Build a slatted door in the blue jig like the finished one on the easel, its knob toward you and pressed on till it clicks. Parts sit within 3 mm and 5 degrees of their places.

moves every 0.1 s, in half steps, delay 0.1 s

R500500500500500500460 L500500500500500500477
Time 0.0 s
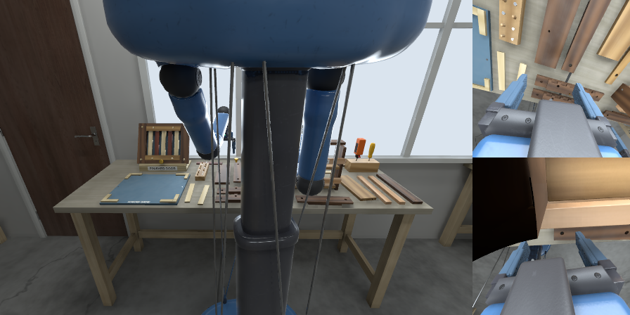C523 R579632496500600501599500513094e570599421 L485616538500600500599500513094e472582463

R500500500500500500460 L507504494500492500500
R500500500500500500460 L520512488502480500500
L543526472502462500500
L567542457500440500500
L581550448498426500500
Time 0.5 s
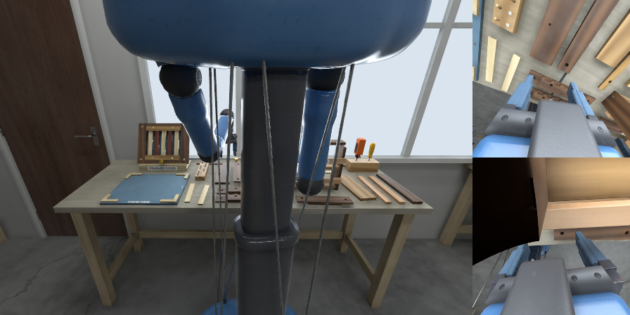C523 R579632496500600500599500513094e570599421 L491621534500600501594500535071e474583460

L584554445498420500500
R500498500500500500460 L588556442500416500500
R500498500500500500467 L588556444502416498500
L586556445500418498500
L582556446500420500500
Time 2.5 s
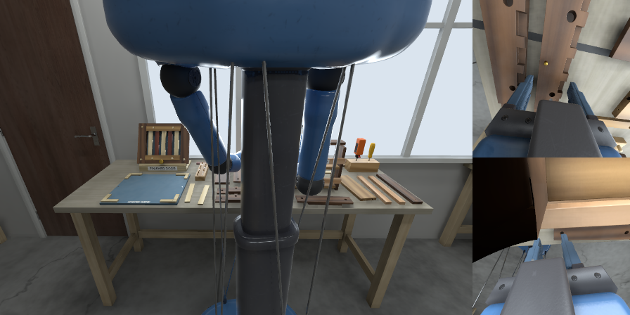C523 R579632496500600500599500513040e570599421 L529661510500600500499500600071e486589444

L500516500
hold
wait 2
L500500500500500500460
L500500500500500500460
L500500500500500500460
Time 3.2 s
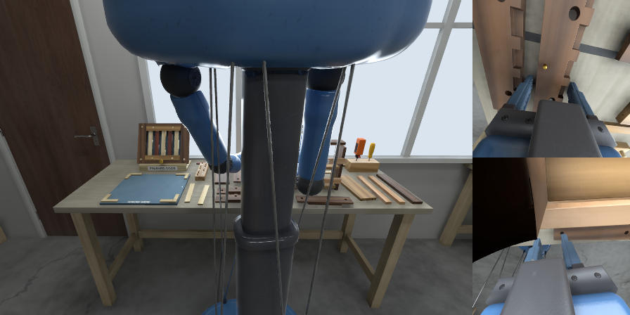C523 R579632496500600500599500513040e570599421 L529664510500600500499500600071e486589445

hold
L500498500500500500460
L500498500500500500490
L500494500500500500490
L500484500500500500490
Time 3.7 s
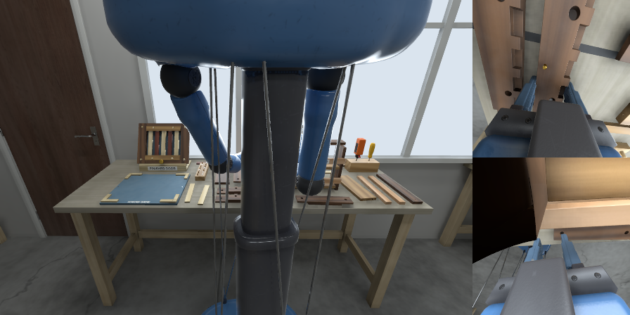C523 R579632496500600500599500513040e570599421 L529664511500600500499500600056e486589445

L498464498
L496438499
L481428498
L456436497
L428456497
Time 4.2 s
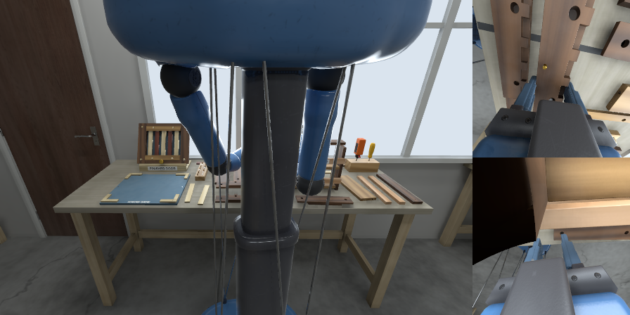C523 R579632496500600500599500513040e570599421 L527652510500600501499500600056e484590443

L401480497
L387494496
L383498496
L383498496500500502500
L384498494
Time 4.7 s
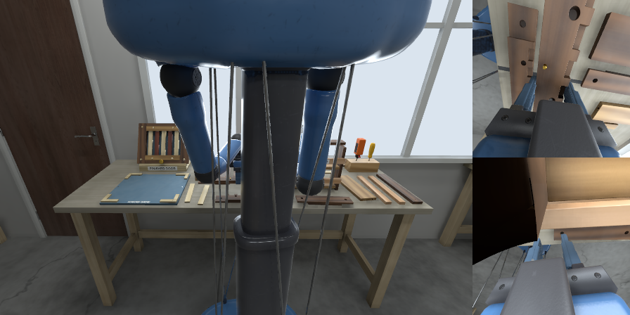C523 R579632496500600500599500513040e570599421 L501646509501600500499500600056e473595434

L385496496
L385498496
L383498496
L383498496
L383498496
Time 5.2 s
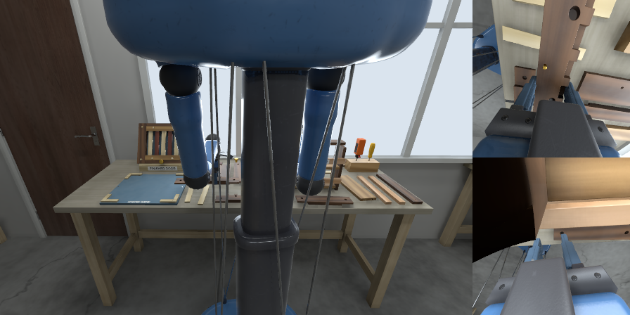C523 R579632496500600500599500513040e570599421 L470645507501600500499500600056e465597428

L383498496
L383496496
L383496496
L381498497
L381498499
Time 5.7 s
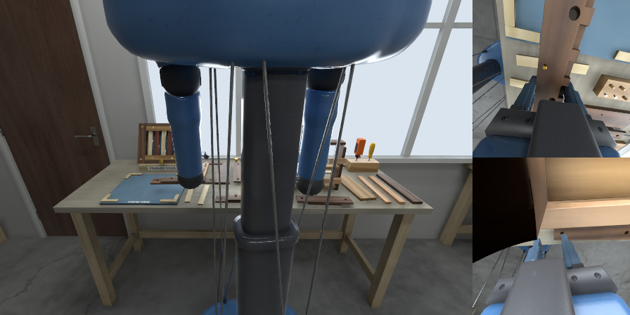C523 R579632496500600500599500513040e570599421 L438645506501600500499500600056e458597429

L383498496
L383496496
L389498497
L403502498
L428504499500502502500
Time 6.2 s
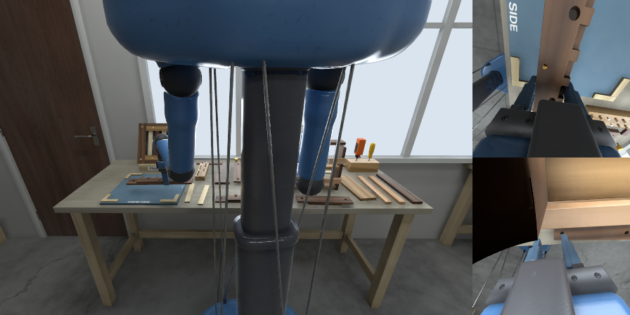C523 R579632496500600500599500513040e570599421 L406645504501600500499500600056e448594436

L459506501
L484504501
hold
L500498500
hold
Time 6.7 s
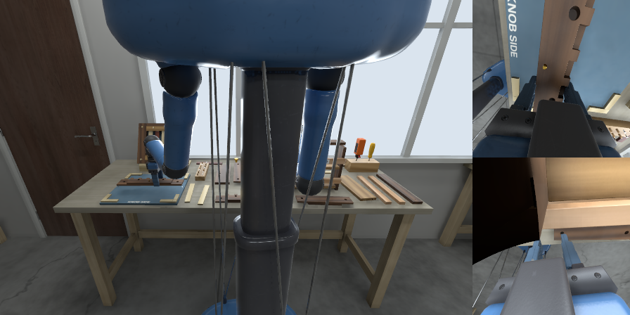C523 R579632496500600500599500513040e570599421 L396646504500600500500500600056e443592439

hold
hold
L489498486500500502500
L477500468501500504500
L465508450499498504500
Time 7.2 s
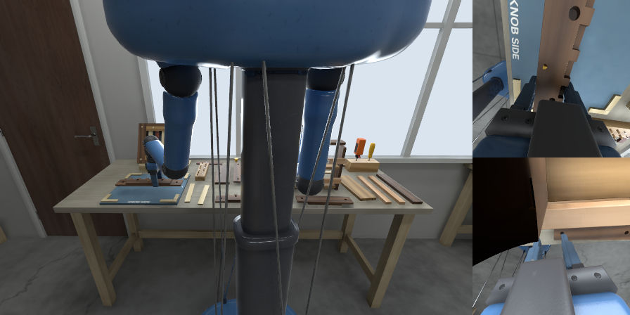C523 R579632496500600500599500513040e570599421 L395647503500600500500500600056e443592438

L459518441499498506500
L468532454
L482542473
L492534491
L498520498
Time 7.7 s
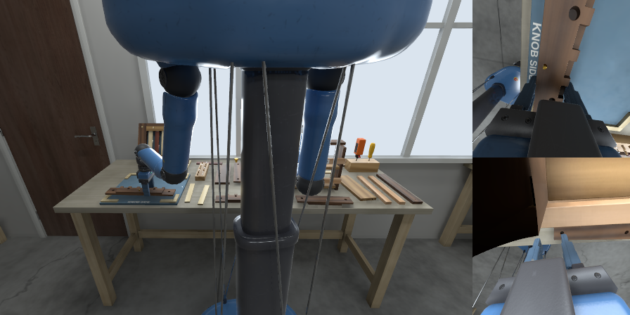C523 R579632496500600501599500513040e570599421 L387655490497600500499500600056e443594432

hold
L502500500
hold
hold
hold
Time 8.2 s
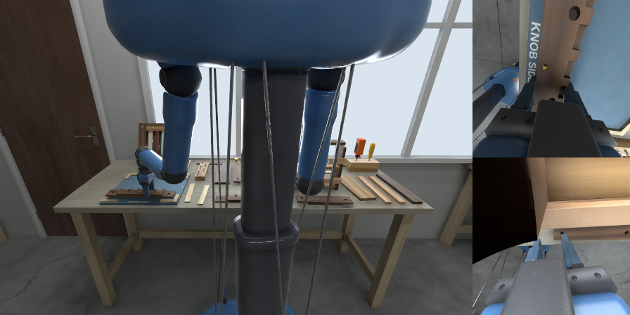C523 R579632496500600500599500513040e570599421 L387657491497600500499500600056e443594432

R500500500
hold
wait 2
L500502500
L498506500
L500506500
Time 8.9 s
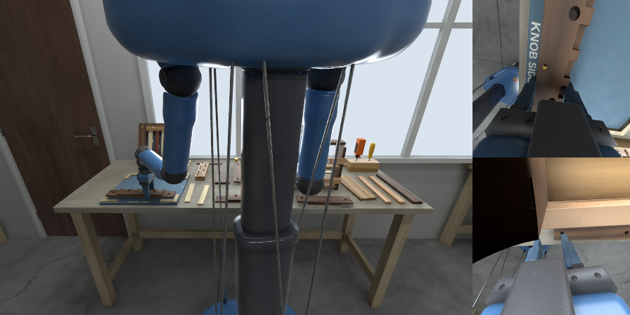C523 R579632496500600500599500513040e570599421 L387657491497600500499500600056e443594432

L500506500
L504504499
L504502499
L503502497500502498500
L502504498499502496500
